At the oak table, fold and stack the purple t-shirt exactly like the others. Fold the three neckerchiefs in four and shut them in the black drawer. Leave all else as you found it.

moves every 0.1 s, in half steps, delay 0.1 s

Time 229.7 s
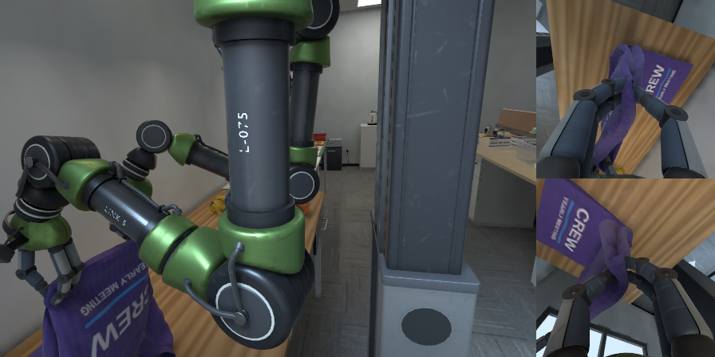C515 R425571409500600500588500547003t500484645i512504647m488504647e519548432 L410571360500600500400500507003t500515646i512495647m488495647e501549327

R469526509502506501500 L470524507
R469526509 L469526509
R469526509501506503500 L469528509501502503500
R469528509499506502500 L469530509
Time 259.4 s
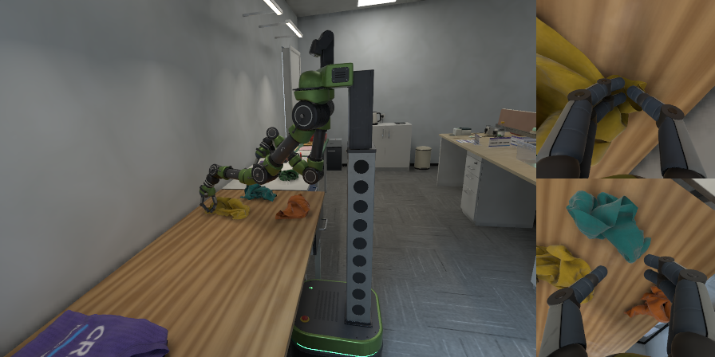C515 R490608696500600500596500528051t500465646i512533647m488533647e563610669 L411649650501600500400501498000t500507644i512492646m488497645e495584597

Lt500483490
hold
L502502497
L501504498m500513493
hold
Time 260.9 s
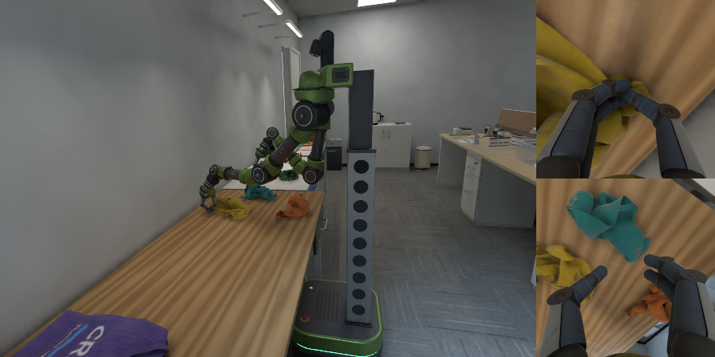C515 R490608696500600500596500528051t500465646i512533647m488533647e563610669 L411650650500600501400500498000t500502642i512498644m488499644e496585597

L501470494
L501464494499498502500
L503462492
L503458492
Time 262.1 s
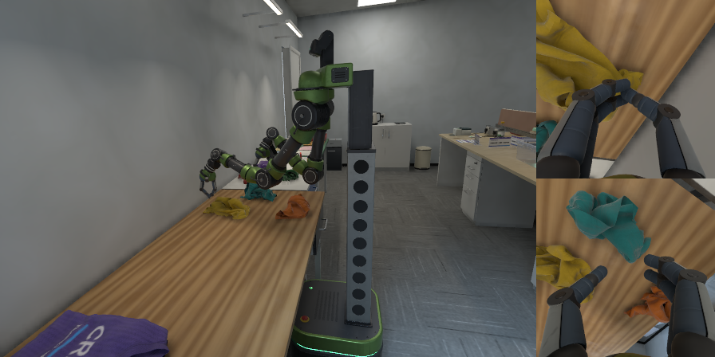C515 R490608696500600500596500528051t500465646i512533647m488533647e563610669 L414622645493600501400493495000t500502642i512497644m488499644e500590593

L510450487t500505502i500496502m500497502
Lm500498501
L502492497
Li500499500
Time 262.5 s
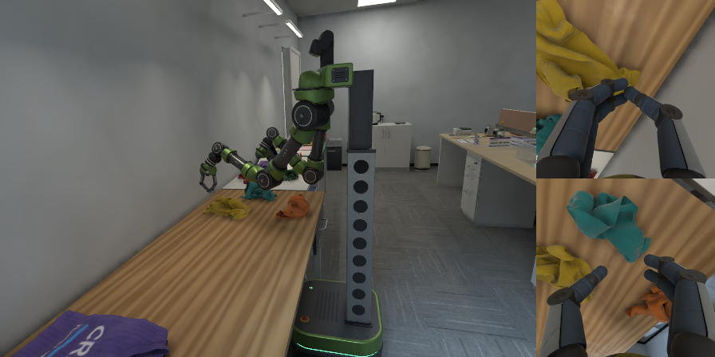C515 R490608696500600500596500528051t500465646i512533647m488533647e563610669 L415616643492600502400492494000t500507644i512494646m488497646e501590593

Lt500497499i500502499m500502499
Lt500489494i500509495m500509495
Lt500482489i500515492m500515492
Lt500489494i500509496m500510495
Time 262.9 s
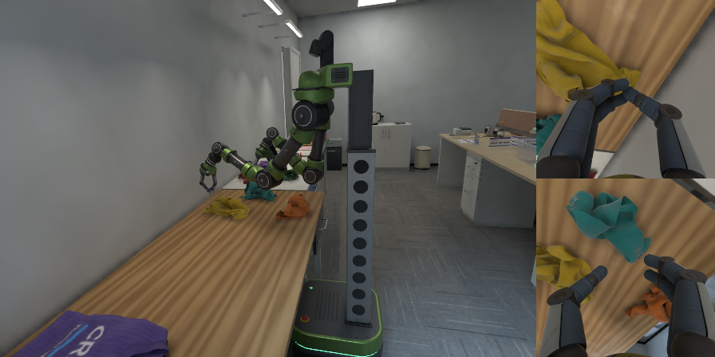C515 R490608696500600500596500528051t500465646i512533647m488533647e563610669 L415616643492600502400492494000t500503641i512498644m488499644e501590593

L502498497t500496498i500503499m500504498
L500498496t500503502i500497502m500498501
Lt500505502i500496501m500497501
Li500497501m500498501
L501498498t500502501
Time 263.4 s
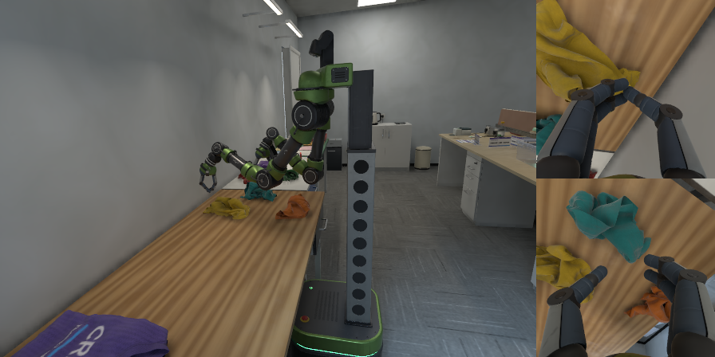C515 R490608696500600500596500528051t500465646i512533647m488533647e563610669 L415616643492600502400492494000t500507643i512494645m488496646e501590592

Lt500497499i500502499m500502499
Lt500488495i500509496m500509496
L499510502500502500500t500492496i500507497m500506497
L491532506500506496500t500505500i500495500m500494500
L485552512498510492500t500519502i500485502m500485501
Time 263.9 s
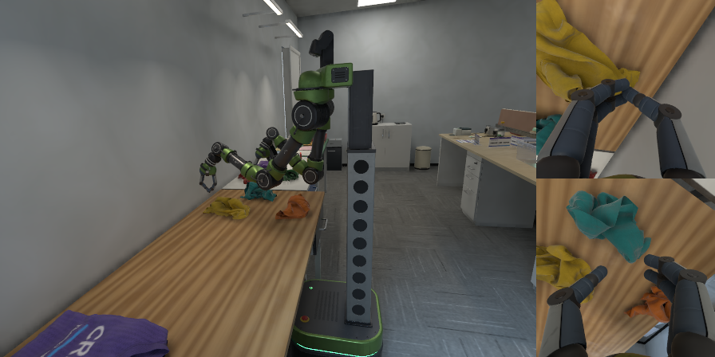C515 R490608696500600500596500528051t500465646i512533647m488533647e563610669 L414617643492600502400492495000t500504642i512496644m488497645e500590593

L482562514497512489500t500520503i500485502m500480502
L481564516497512489500t500516502i500484502m500482502
L481564516498514487500t500508501
L481564516498514487500m500495500
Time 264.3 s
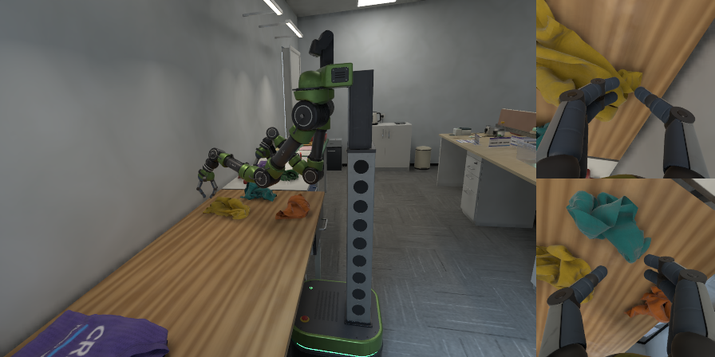C515 R490608696500600500596500528051t500465646i512533647m488533647e563610669 L411628646499600500400499502029t500524645i512479647m488477647e496586594

L481564516498514487500m500499500
L485552512498510492500
L491532506500506496500
hold
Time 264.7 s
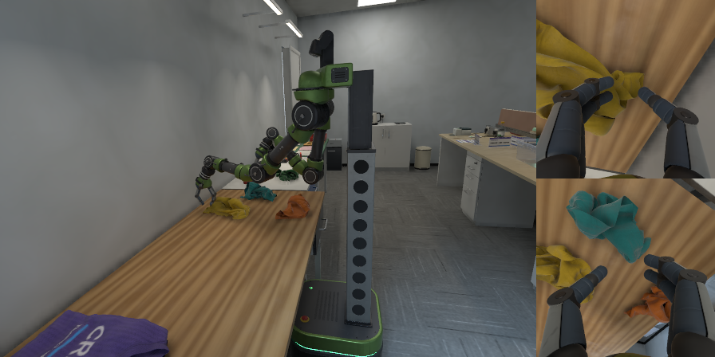C515 R490608696500600500596500528051t500465646i512533647m488533647e563610669 L408638649506600498401506509034t500526645i512476647m488475647e492581597

hold
hold
L501508498
L501520498
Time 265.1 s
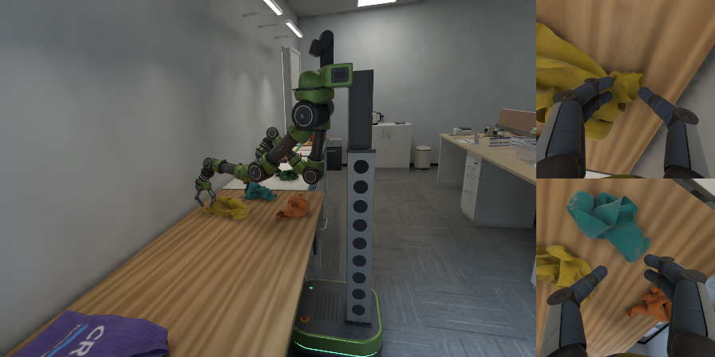C515 R490608696500600500596500528051t500465646i512533647m488533647e563610669 L408639649506600499401506510034t500526645i512475647m488475647e491581597

L501528498
L504530498
L504530498
L504528498
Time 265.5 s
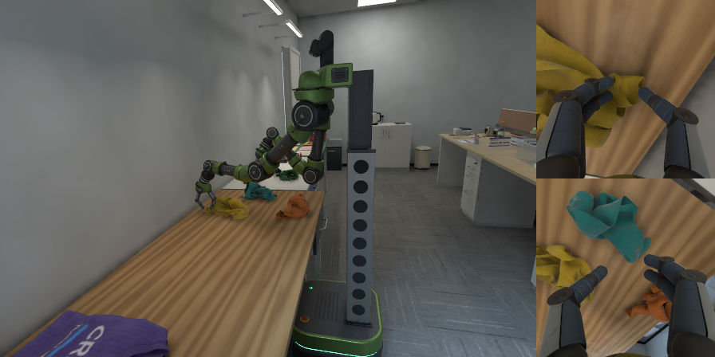C515 R490608696500600500596500528051t500465646i512533647m488533647e563610669 L408644649506600499401506510034t500526645i512475647m488475647e491581597

L501520498
hold
L501502498500502500500
hold
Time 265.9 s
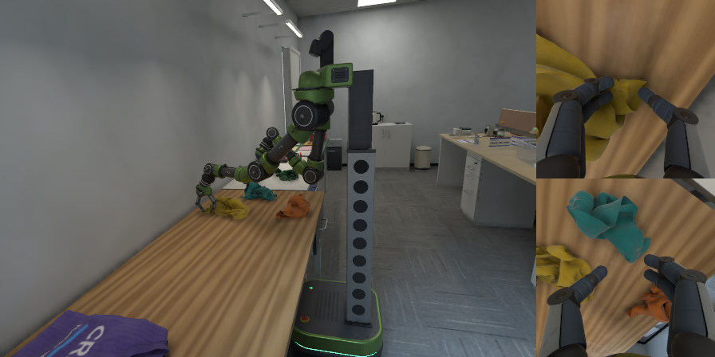C515 R490608696500600500596500528051t500465646i512533647m488533647e563610669 L408647649506600499401506510034t500526645i512475647m488475647e491581597

hold
hold
L501500498
L501502498
L501504498
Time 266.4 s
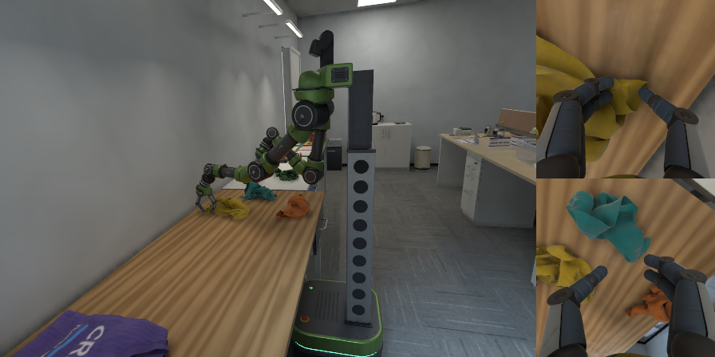C515 R490608696500600500596500528051t500465646i512533647m488533647e563610669 L408648649506600499401507510034t500526645i512475647m488475647e491580597

L502506497
L502506497
L502508497
L501508498m500500499
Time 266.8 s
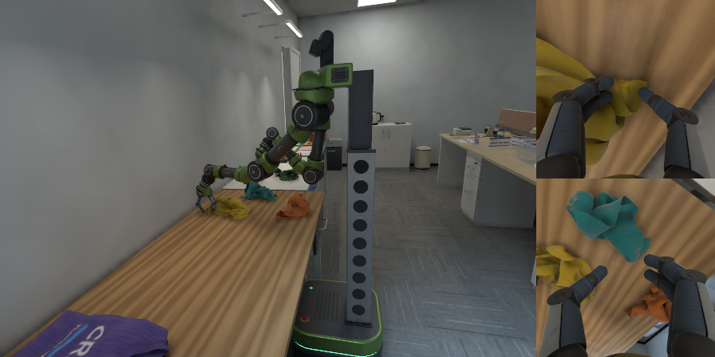C515 R490608696500600500596500528051t500465646i512533647m488533647e563610669 L408649649507600499401507510034t500526645i512475647m488475647e491580597

L503508499
Lt500500501
hold
Lm500501500
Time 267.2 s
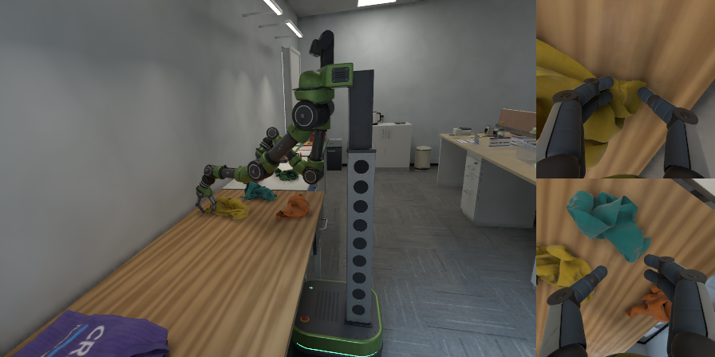C515 R490608696500600500596500528051t500465646i512533647m488533647e563610669 L407649649505600499401506510032t500525645i512475647m488475646e491580597

Lt500501501
Lt500502501
Lm500501501
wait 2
Lt500503501
Lt500496500i500506500m500506500
L508508498t500495500
L511508497i500506500m500506500
L512508496t500495500i500506500m500506500
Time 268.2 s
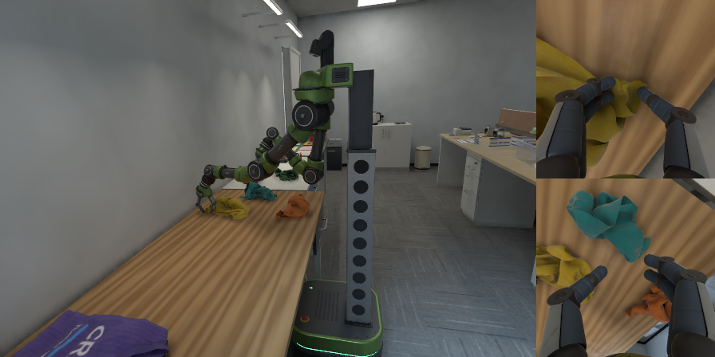C515 R490608696500600500596500528051t500465646i512533647m488533647e563610669 L408649649506600499401506510026t500522645i512480647m488479647e491581597

L512506496t500495500i500506500m500506500
L512506496t500495500i500506500m500506500
L512508496t500495500i500506500m500506500
Lt500495500i500506500m500505500
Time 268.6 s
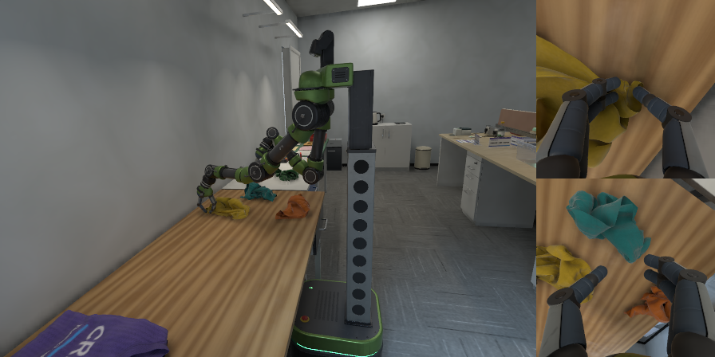C515 R490608696500600500596500528051t500465646i512533647m488533647e563610669 L409649649506600499401506510015t500517645i512486647m488485647e492582596

L509508496t500495500i500506499m500505500
L509506496t500495500i500507499m500505500
L512508496t500494500i500506500m500501500
L512508496t500494500i500505500m500499500
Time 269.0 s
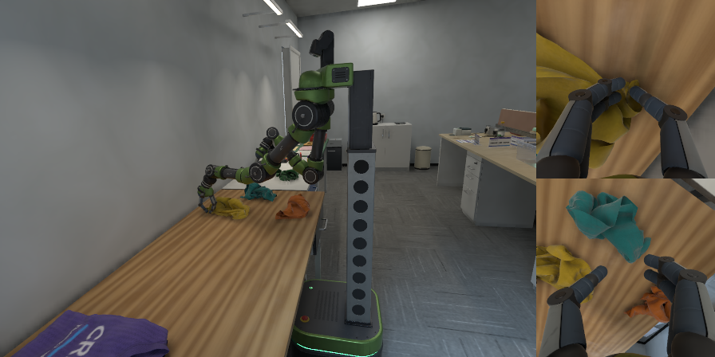C515 R490608696500600500596500528051t500465646i512533647m488533647e563610669 L410649649506600499401506510007t500514646i512492647m488488647e493583596

Lt500499499i500506499
Lt500493497i500506497m500505498
L509508496t500484493i500512494m500512496
Lt500477488i500517491m500518493
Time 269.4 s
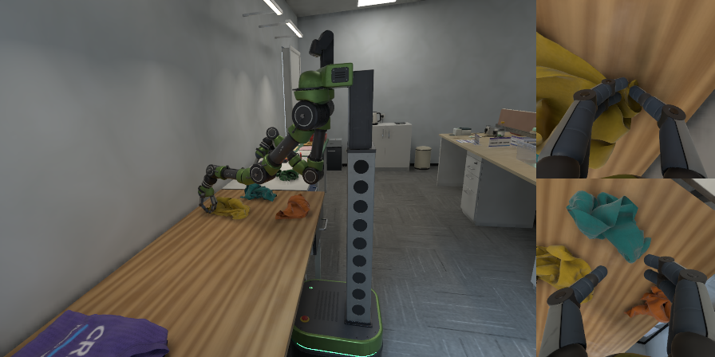C515 R490608696500600500596500528051t500465646i512533647m488533647e563610669 L410649649506600499401506510003t500512646i512496647m488489646e494584596

Lt500477488i500518491m500517493
L506506499
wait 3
L504492498500498500500
L505484496499496502500
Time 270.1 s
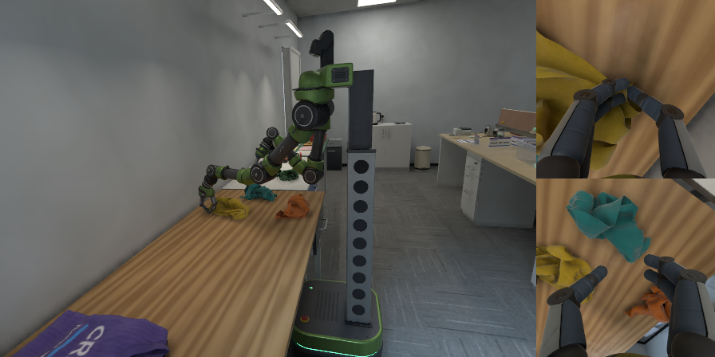C515 R490608696500600500596500528051t500465646i512533647m488533647e563610669 L411649649506600499401506510000t500509645i512496647m488494645e494584596

L506474494
L505468496501496503500
L505464496501496503500
L506462494501494503500
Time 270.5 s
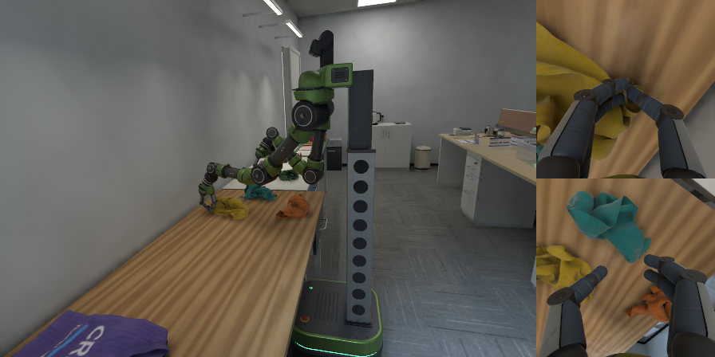C515 R490608696500600500596500528051t500465646i512533647m488533647e563610669 L411645648505600499400505508000t500509644i512496647m488494645e495585595

L509450489501494506500
L512438484502492508500
L516430482502490508500
L520426479502490508500
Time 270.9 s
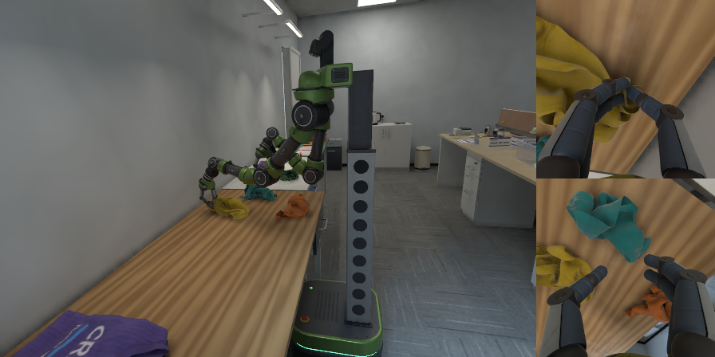C515 R490608696500600500596500528051t500465646i512533647m488533647e563610669 L413635646501600500400501503000t500509644i512496647m488494645e498589593

L520424479502490508500
L518426478503490511500
L517426480503490511500
L519432481502490508500
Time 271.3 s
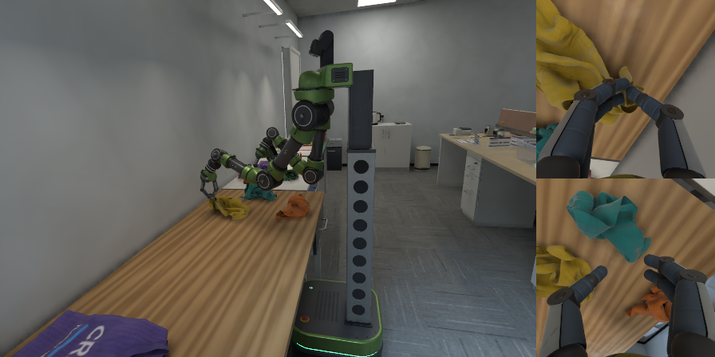C515 R490608696500600500596500528051t500465646i512533647m488533647e563610669 L416623643495600501400495497000t500509644i512496647m488494645e502592591

L514450485501492506500
hold
hold
L501498498
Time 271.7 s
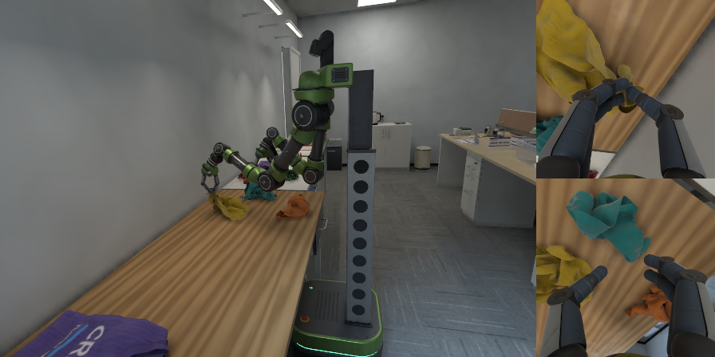C515 R490608696500600500596500528051t500465646i512533647m488533647e563610669 L417616641492600502401492494000t500509644i512496647m488494645e503592591

hold
L501498498
hold
R502496497 L501496498
R501490498e499492502 L501490498e499490502
R501480498e499480502 L501480498e500480500
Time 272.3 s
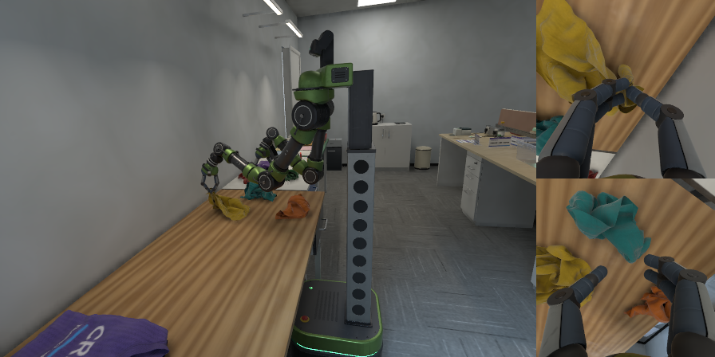C515 R490608696500600500596500528051t500465646i512533647m488533647e563610669 L417616641492600502400492494000t500509644i512496647m488494645e503592591

R501468498e500468500 L501468498e500468500
R504458498e500458500 L501456498e500458500
R504448498e496452502 L504446498e497450501
R501438498e490448505 L502436497e496446502
